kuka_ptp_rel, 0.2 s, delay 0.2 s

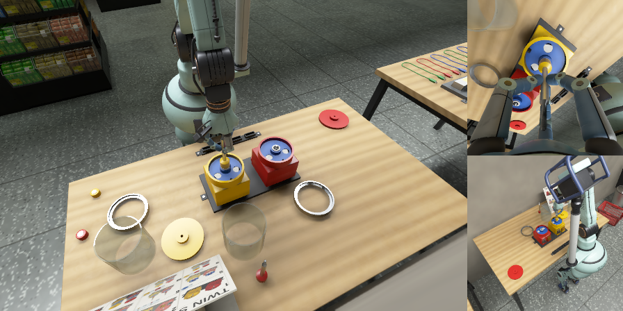R joints 8 9 127 2 37 167, 355 -47 224, 1 0 -100, -100 -8 -1, 7, tips 0 -12 144, 10 4 143, -9 6 143. Torso joints 291. Base. Camera 793 -185 718, -61 24 -76, 39 92 -3

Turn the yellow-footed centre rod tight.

PTP_REL {A1 0.05, A2 -0.05, A3 0.07, A4 0.05, A5 -0.09, A6 -21.96}
GRIP(14.8)
SET_thumb({thumb_x 0.0, thumb_y -1.1, thumb_z 0.2})
